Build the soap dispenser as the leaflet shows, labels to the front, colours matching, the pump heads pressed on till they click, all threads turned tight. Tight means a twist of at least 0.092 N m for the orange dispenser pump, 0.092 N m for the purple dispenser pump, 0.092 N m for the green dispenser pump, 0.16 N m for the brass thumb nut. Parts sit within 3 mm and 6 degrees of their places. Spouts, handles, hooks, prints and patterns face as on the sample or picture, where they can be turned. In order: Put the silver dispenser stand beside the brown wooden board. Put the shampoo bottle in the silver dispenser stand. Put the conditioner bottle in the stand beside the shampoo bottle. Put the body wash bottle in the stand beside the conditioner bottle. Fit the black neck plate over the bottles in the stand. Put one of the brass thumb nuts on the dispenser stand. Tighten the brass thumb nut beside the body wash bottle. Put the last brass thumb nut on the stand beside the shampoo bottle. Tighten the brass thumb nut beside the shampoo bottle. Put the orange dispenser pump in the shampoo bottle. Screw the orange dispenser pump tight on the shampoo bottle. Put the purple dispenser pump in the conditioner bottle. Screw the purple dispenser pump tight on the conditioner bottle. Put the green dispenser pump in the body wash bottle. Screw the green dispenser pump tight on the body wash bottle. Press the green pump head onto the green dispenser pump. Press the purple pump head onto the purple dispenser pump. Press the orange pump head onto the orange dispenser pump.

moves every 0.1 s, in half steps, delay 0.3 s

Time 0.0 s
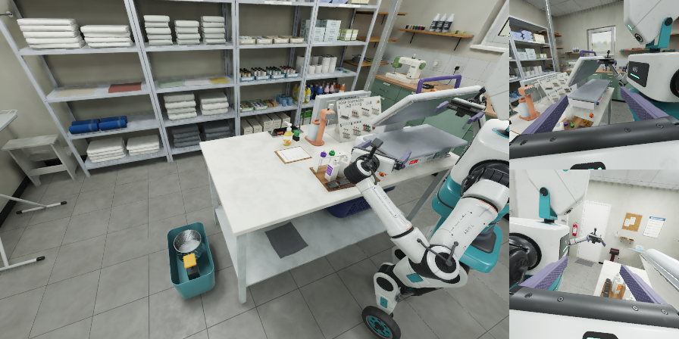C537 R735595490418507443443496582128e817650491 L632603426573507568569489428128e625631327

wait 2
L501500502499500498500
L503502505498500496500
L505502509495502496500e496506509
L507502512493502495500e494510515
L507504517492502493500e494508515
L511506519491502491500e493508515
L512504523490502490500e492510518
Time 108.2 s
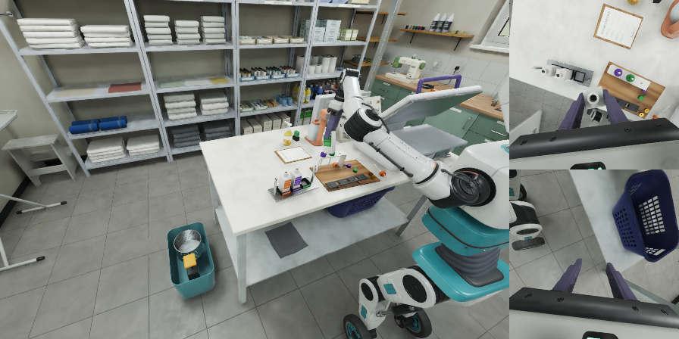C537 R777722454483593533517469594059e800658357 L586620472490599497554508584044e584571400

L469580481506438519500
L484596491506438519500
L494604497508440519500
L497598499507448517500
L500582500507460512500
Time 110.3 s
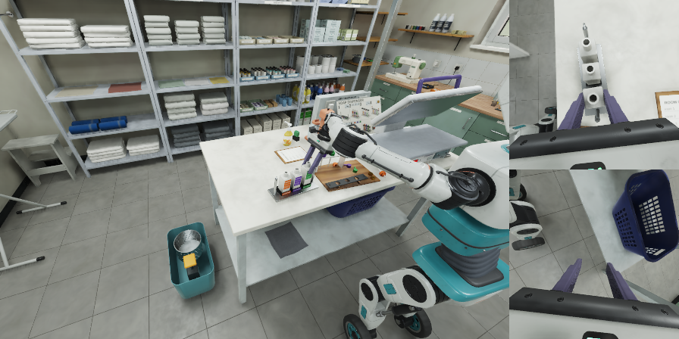C537 R777722454483593533517469594059e800658357 L570662462470594485456500590044e579584399

L503510501
L502512499
L501512502
L501508502
hold
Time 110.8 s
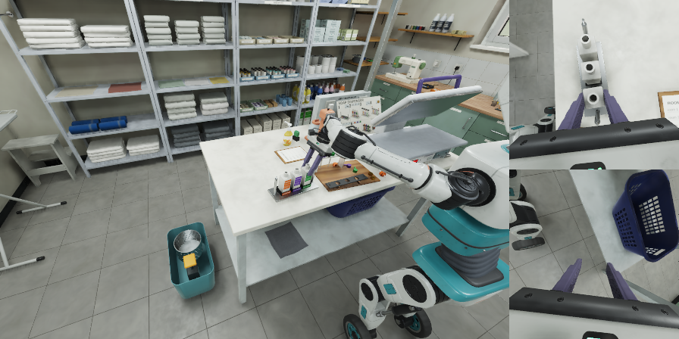C537 R777722454483593533517469594059e800658357 L570665462470594485456500590044e579586400

hold
L503500501500500500510
L501500502500500500509
hold
L500500500
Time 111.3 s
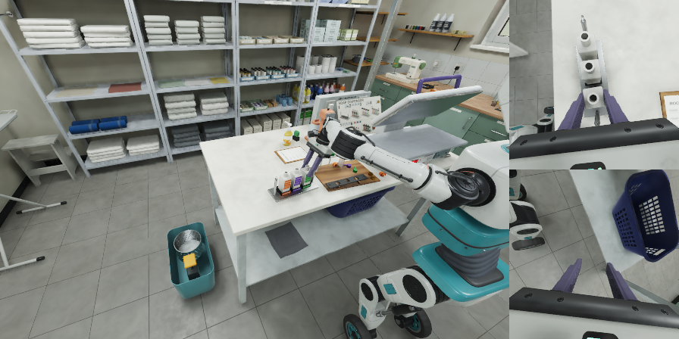C537 R777722454483593533517469594059e800658357 L570666462469594485456500590044e579586400

hold
hold
hold
L503490501
L508478502
L513464507
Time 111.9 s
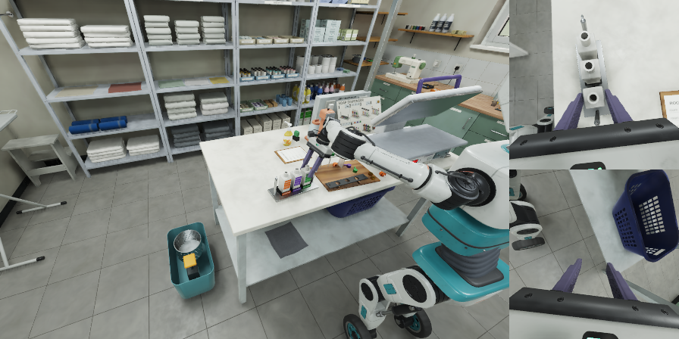C537 R777722454483593533517469594059e800658357 L570666462470594485456500590053e579586400

L515454507500500500500
L525452509502500499500
L537456509503502496504
L560468510502502492500
L582482512503502489500
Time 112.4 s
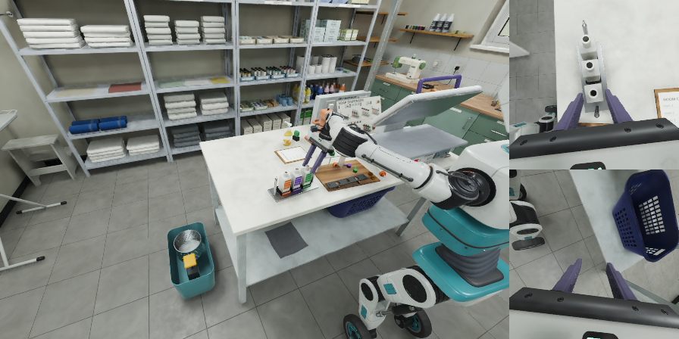C537 R777722454483593533517469594059e800658357 L573657464470594485456500590053e580582401

L598496512504504486500e513488516
L609506511507504483500e513490516
L609520511507504483500
L606532510507504483500
L604542511508504482500
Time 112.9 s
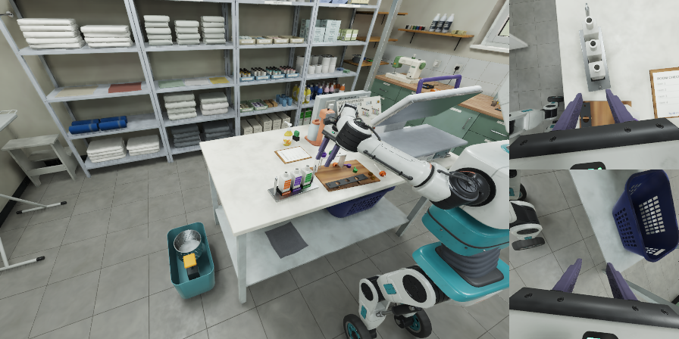C537 R777722454483593533517470594059e800658357 L597652467480598491459500591057e583579404

L600550511508504482500
L585554510507504483500
L566552507506504485500
L541542505504504491500
L522532502
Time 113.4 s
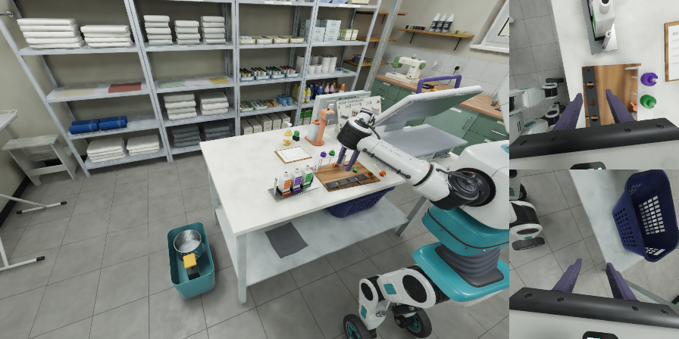C537 R777722454483593533517469594059e800658357 L625664470495600498462500593057e586584411

L509518500501500497500
hold
L498500501502500499500
hold
hold
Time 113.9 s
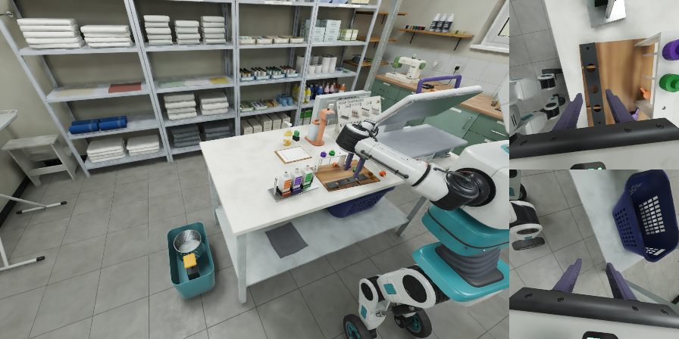C537 R777722454483593533517470594059e800658357 L631671471500600500464500593057e587588413

L500508500
L500518500
L498528501
L498536501
L500538500
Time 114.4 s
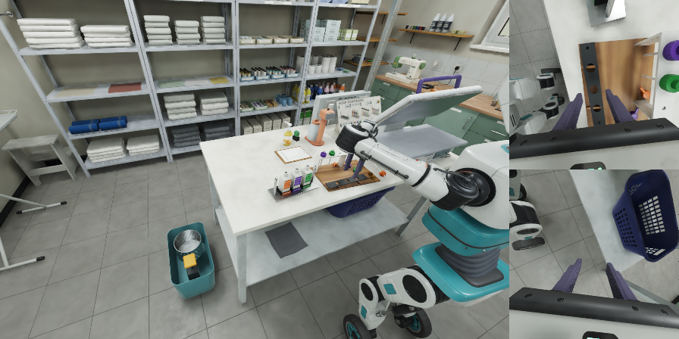C537 R777722454483593533517469594059e800658357 L631673471500600500464500593057e587588413

L500536500e504510507
L500528500
L500520500
L500510500
hold
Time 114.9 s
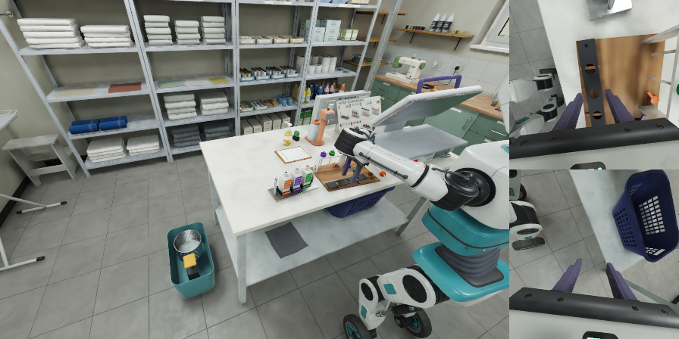C537 R777722454483593533517469594059e800658357 L631682471500600500464500593057e587592414

hold
L500500500500500500460
L500500500500500500460
L500500500500500500460
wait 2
L500500500500500500490
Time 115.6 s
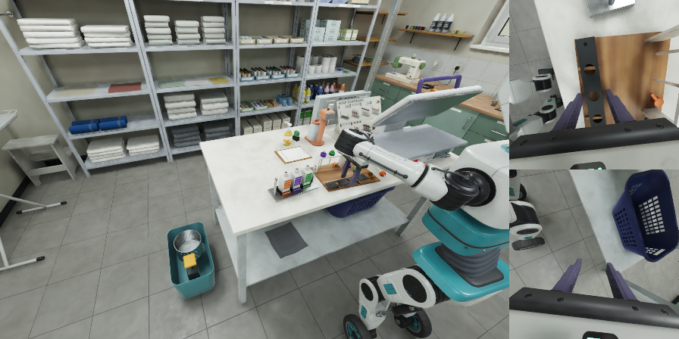C537 R777722454483593533517469594059e800658357 L631684471500600500464500593046e587593414

L502500499500500500490
L500500500500500500490
L500500500
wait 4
L500488500
L495472498
L481454494
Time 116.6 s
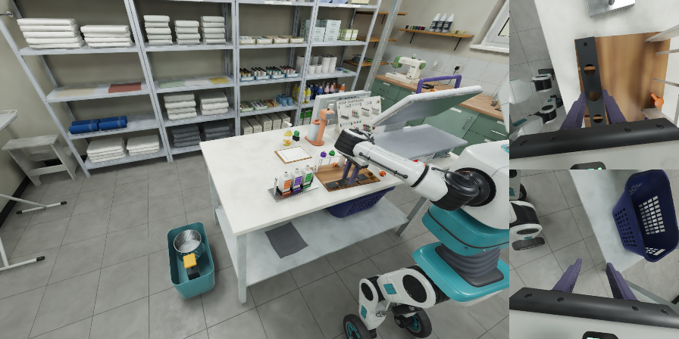C537 R777722454483593533517469594059e800658357 L631684471500600500464500593040e587593414

L463442486500498500500
L440434478
L424428473498498501500
L417428470498496501500
L412430468
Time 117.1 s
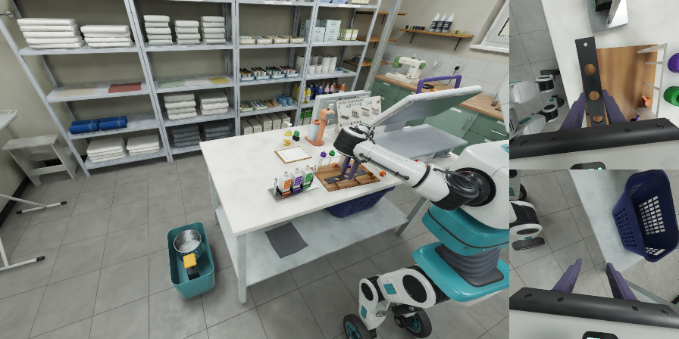C537 R777722454483593533517470594059e800658357 L623671468500600501463499593040e582588406

L409434468500496500500e475484434
L407440467500496500500
L403458464498496501500
L397474463498496501500
L390488462498496501500
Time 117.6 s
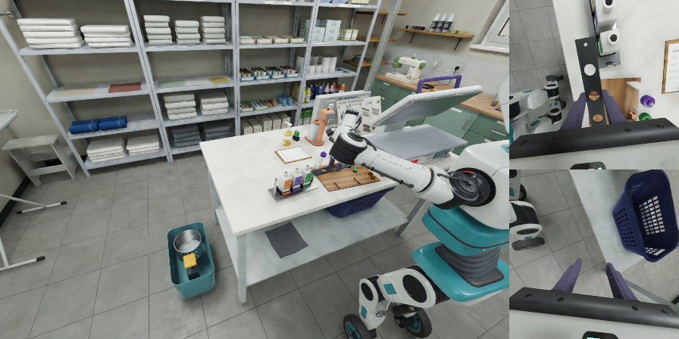C537 R777722454483593533517469594059e800658357 L598652459501600501460499592040e574584387

L390498462
L401506470499496503500
L416510480
L441512491
L463512500
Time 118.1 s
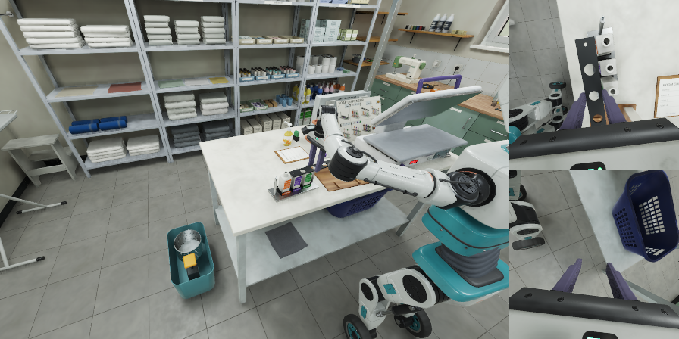C537 R777722454483593533517469594059e800658357 L569649449501600500457500590040e570589374

L483506502501498502500
L496502502
hold
hold
L498500508e502490512
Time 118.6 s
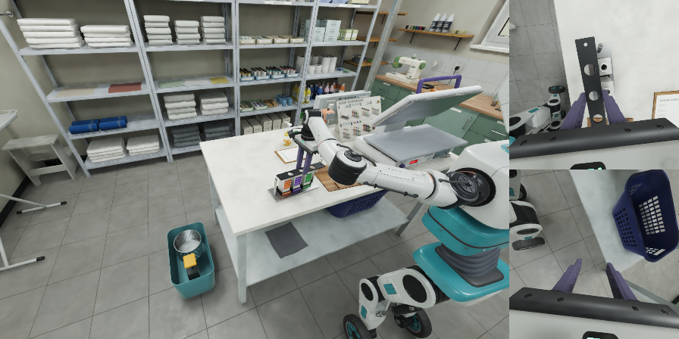C537 R777722454483593533517469594059e800658357 L560651448500600500456500590040e570590374

L493500515
L488500525500502500500
L488502527
L488504525
L490506519501500502500
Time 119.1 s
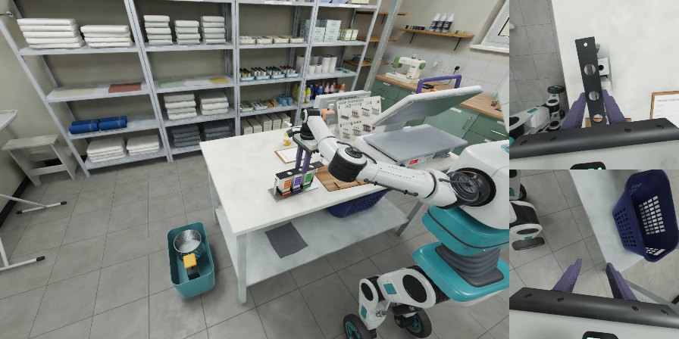C537 R777722454483593533517469594059e800658357 L558651451500600500456500590040e571588377

L495508512
L497508504
hold
hold
hold
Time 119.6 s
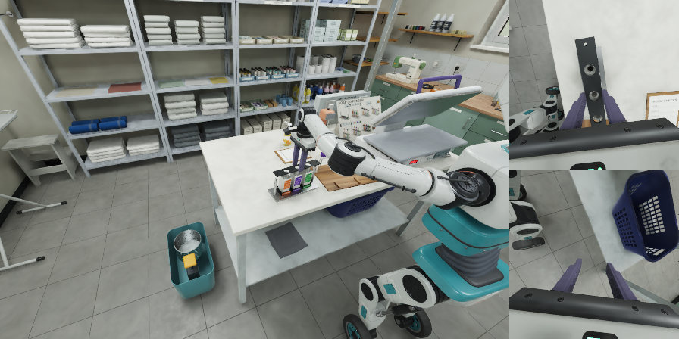C537 R777722454483593533517469594059e800658357 L556653456500600500456500590040e572588382

L500502500
L500504500
L500508500
L500510500
L500512500
L500512500
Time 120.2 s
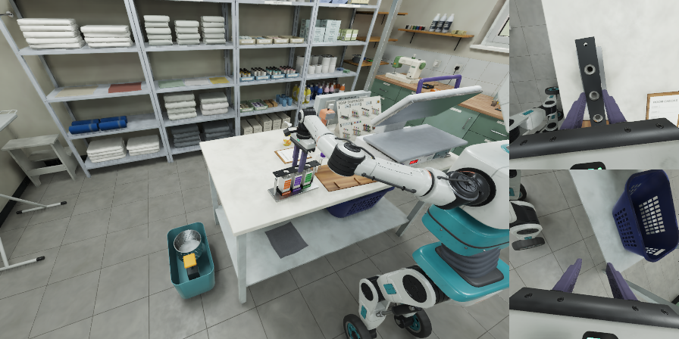C537 R777722454483593533517469594059e800658357 L556654456500600500456500590040e572588382

L500510500
L500510500
L500510500
L500510500
L500510500
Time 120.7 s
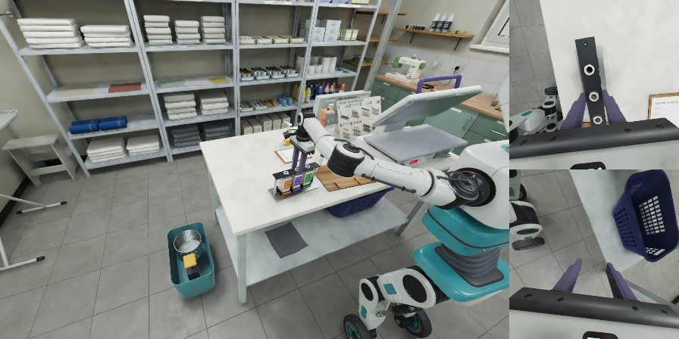C537 R777722454483593533517469594059e800658357 L556657456500600500456500590040e572589382

L500508500
L500504500
hold
hold
L500500500498500501510
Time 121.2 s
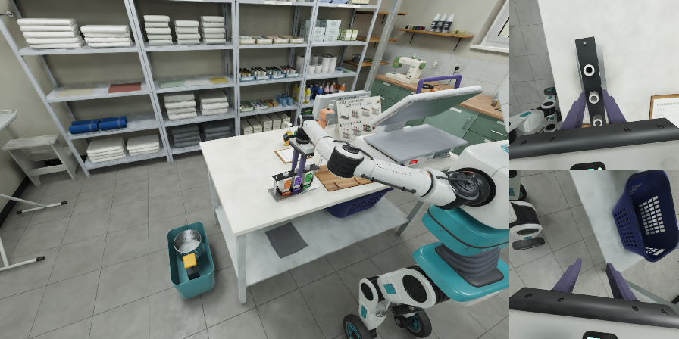C537 R777722454483593533517469594059e800658357 L556660456500600500456500590040e571590382

L500500500498500501509
hold
L499502498
hold
hold
L500496500
